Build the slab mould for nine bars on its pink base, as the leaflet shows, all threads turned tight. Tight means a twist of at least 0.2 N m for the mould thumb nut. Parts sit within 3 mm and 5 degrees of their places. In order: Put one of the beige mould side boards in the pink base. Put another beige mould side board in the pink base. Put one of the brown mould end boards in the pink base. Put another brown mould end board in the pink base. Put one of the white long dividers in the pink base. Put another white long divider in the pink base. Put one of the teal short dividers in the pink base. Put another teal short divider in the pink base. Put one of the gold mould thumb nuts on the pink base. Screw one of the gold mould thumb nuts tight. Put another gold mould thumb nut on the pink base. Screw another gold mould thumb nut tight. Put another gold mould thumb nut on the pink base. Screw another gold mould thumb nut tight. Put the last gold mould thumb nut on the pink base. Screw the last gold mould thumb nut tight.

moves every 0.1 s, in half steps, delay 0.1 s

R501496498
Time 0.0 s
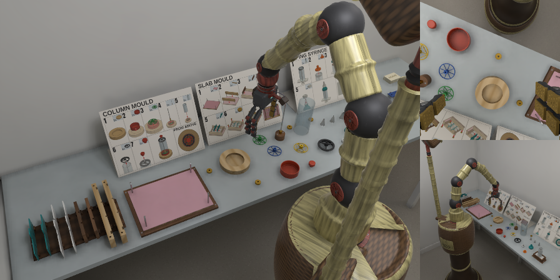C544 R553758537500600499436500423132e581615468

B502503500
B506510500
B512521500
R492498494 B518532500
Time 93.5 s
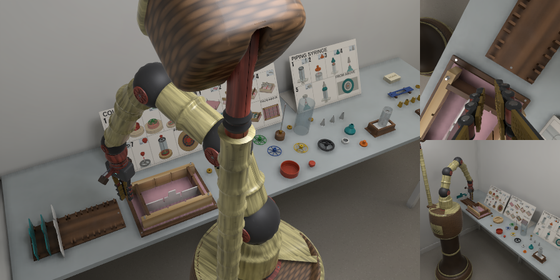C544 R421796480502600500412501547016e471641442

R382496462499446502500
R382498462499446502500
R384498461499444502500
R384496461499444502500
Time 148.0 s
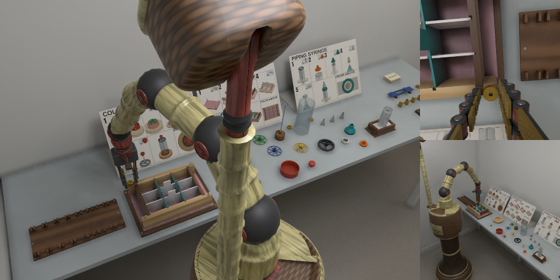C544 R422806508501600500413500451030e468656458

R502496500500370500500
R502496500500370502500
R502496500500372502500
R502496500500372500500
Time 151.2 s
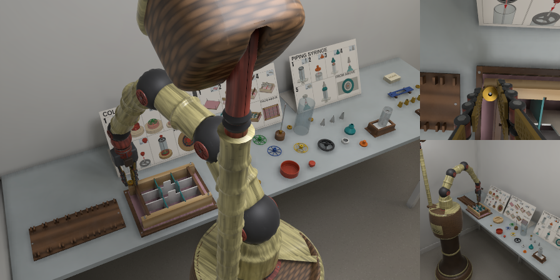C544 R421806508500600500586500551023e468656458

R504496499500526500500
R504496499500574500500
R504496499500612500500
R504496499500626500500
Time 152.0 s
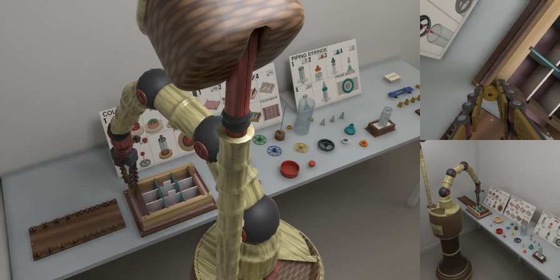C544 R421806508500600500584500446022e469656458

R504496499500630500500
R504496499500630500500
R504496499500630500500
R504496499498628500500
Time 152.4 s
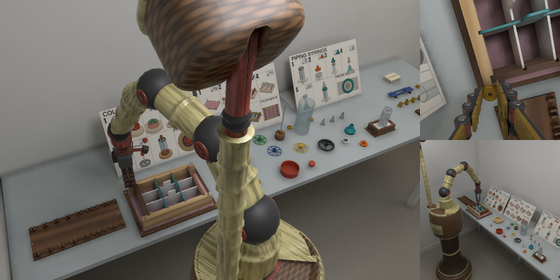C544 R421806508500600500510500401022e469656458

R504496499498628500500
R504496499500630500500
R504496499500630500500
R504496499498630500500
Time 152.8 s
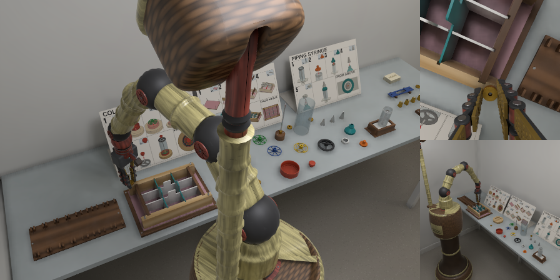C544 R422806508500600500429500430022e469656458

R504496499498630500500
R504496499500630500500
R504496499500628500500
R504496499500628500500
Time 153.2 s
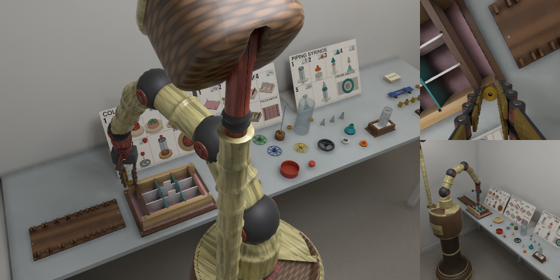C544 R421806507500600500403500523022e468656458

R504496499500630500500
R504496499500630500500
R504496499500630500500
R504496499500630500500
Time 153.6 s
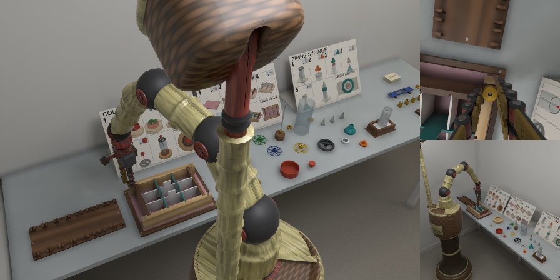C544 R421806507500600500448500585022e468656458

R504496499500630500500
R504496499500628500500
R504496499500602500500
R504496499500554500500
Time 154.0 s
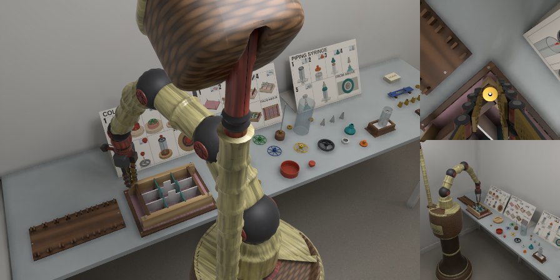C544 R421806508500600500543500590022e468656458

hold
R504496499500502500500
hold
hold
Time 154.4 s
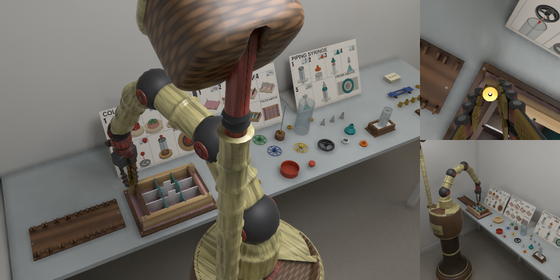C544 R421806508500600500556500583022e468656458

R504496499500498500510
R504496499500498500507
hold
hold
hold
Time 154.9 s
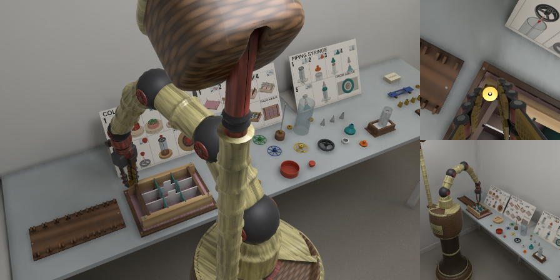C544 R422806507500600500556500583030e468656458

hold
R500498498500492500500
R501496498500450500500
R502496500500404500500
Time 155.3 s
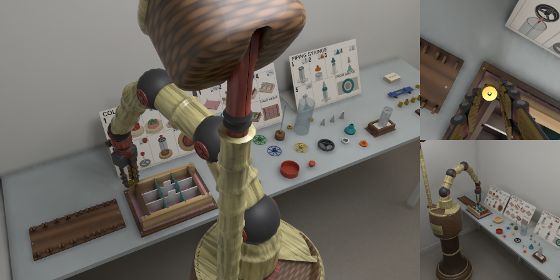C544 R422806508500600500554500584030e468656458

R504496499500378500500
R504496499500372500500
R504496499500370500500
R502496500500370500500
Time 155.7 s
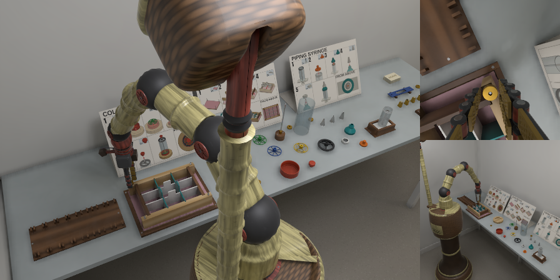C544 R422806507501600500482500598030e468656458

R502498500500370500500
R502498500500370500500
R502496500500372500500
R504496499500372500500
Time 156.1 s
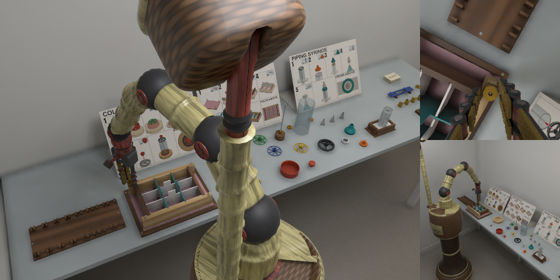C544 R422806508500600500412501547030e468656458

R502496500500370500500
R502496500500370500500
R502496500500370500500
R502496500500372500500
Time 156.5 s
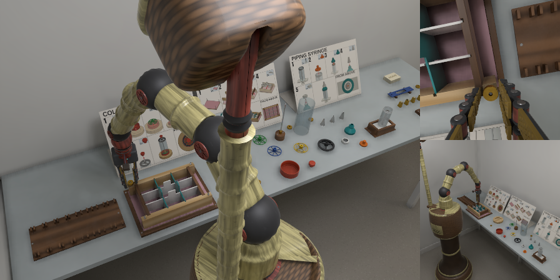C544 R422806508500600500408500460030e468656458

R502498500500372500500
R502498500500372500500
R502498500500370500500
R502496500500370500500
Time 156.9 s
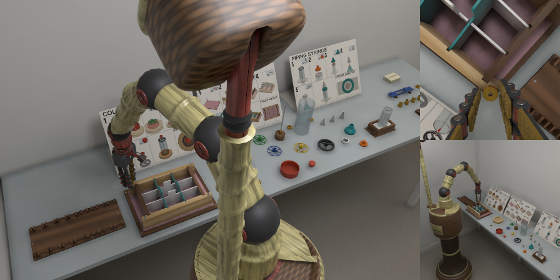C544 R422806508500600500473500404030e468656458

R502496500500370500500
R501496498500370502500
R501496498500370502500
R502496500500372500500
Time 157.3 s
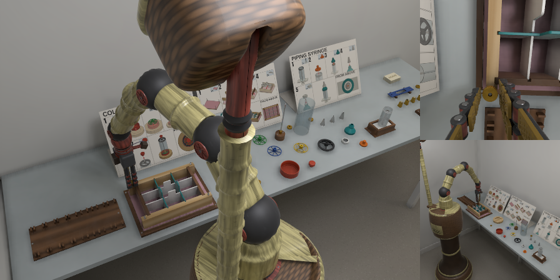C544 R422806508500600499559499419030e468656458

R502496500500372500500
R501496498500370500500
R501496498500370502500
R501496498500378502500
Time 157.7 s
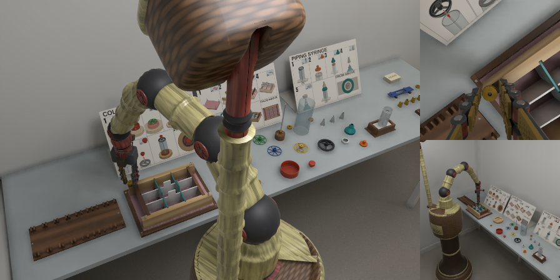C544 R422806508501600499600499496030e468656458

R502498500500422500500
R504498499500468500500
hold
R502496500
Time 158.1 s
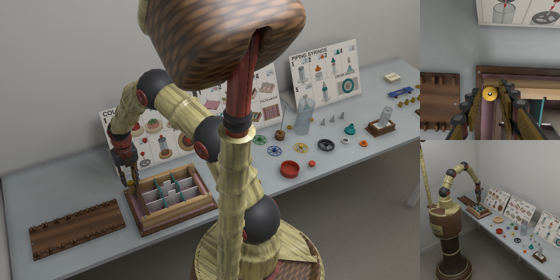C544 R421806508501600499586500551030e468656458

hold
R502496500500500500482
hold
hold
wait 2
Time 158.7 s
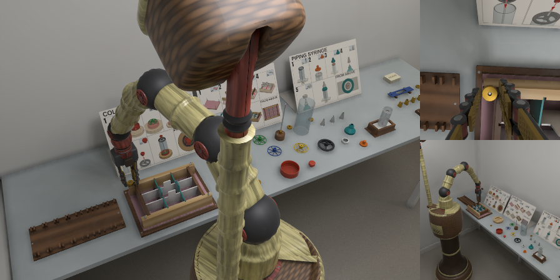C544 R422806508500600499586500551029e468656458

hold
hold
hold
hold
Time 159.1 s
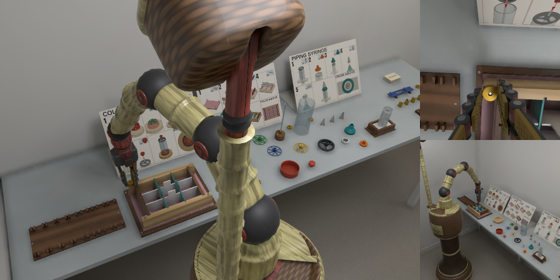C544 R421806508500600499586500551023e468656458

hold
R504496499500526500500
R504496499500574500500
R504496499500612500500
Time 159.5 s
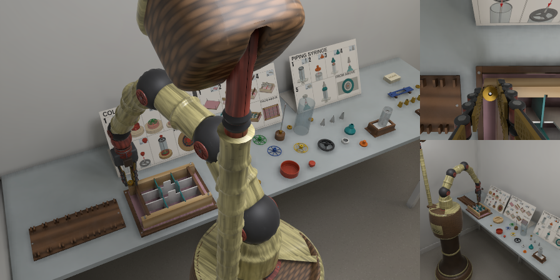C544 R421806508500600499595500532022e468656458

R504496499500628500500
R504496499500630500500
R504496499500630500500
R504496499500628500500
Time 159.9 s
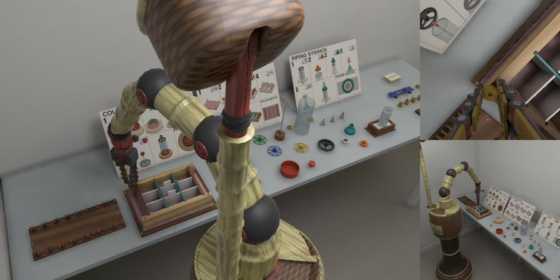C544 R421806508500600500590500456022e468656458

R504496499500628500500
R504496499500630500500
R504496499500630500500
R504496499500630500500
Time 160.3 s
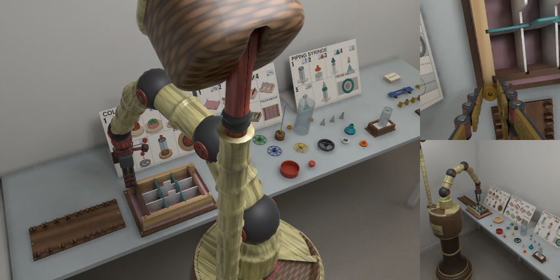C544 R421806508500600500522500402022e468656458

R504496499498630500500
R504496499498630500500
R504496499498628500500
R504496499498628500500
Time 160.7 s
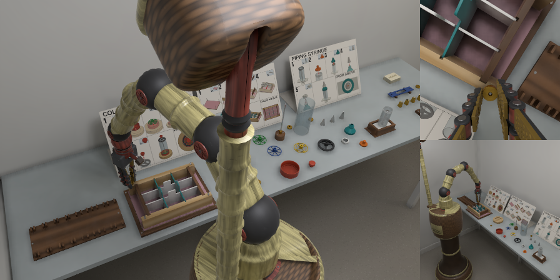C544 R422806508500600500429500430022e468656458

R504496499498630500500
R504496499500630500500
R503496497500630500500
R503496497500630500500
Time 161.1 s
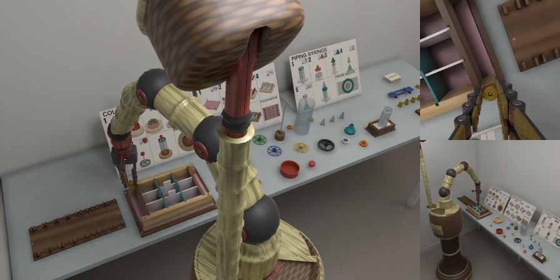C544 R422806508501600500401501512022e468656458

R503496497500630500500
R504496499500630500500
R504496499500630500500
R502496500500628500500
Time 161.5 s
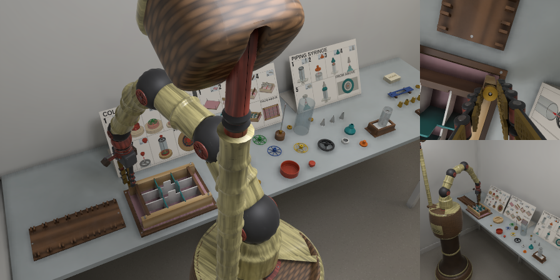C544 R422806508501600500438501579022e468656458

R502496500500628500500
R502496500500630500500
R502496500500630500500
R502496500500602500500
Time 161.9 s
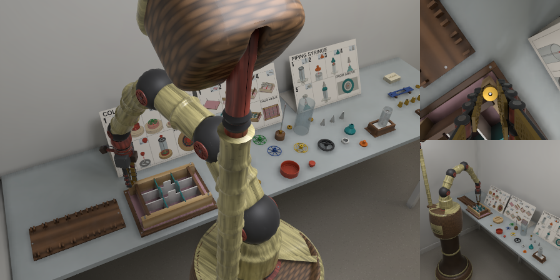C544 R421806507501600500523500597022e468656458

R502496500500554500500
hold
R504496499500502500500
hold
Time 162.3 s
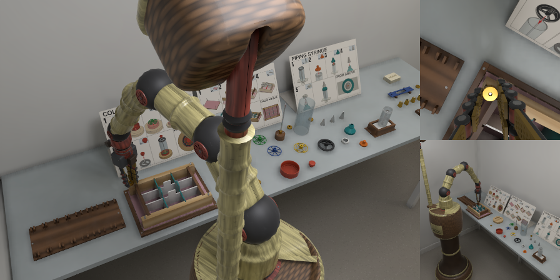C544 R421806508501600500555500583022e468656458

R504496499500500500510
R504496499500500500507
hold
hold
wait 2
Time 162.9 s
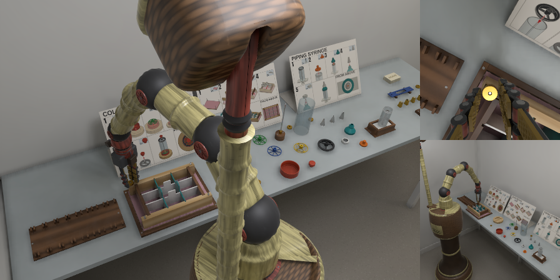C544 R422806507501600500555500583030e468656458

R500498500500492500500
R502496500500450500500
R501496498500404500500
R501496498500378502500
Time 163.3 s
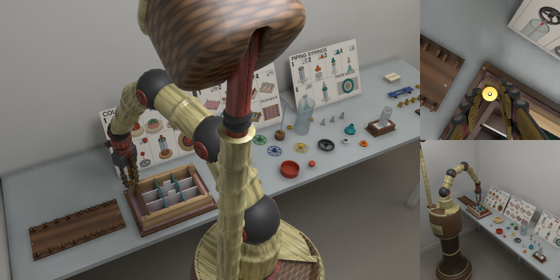C544 R422806508501600500545500589030e468656458

R501498498500372502500
R504496499500370500500
R504496499500370500500
R502496500500370500500
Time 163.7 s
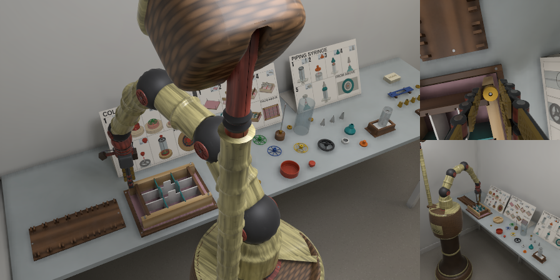C544 R422806507500600500461500592030e468656458

R502498500500372500500
R504498499500370500500
R504496499500370500500
R502496501500370500500
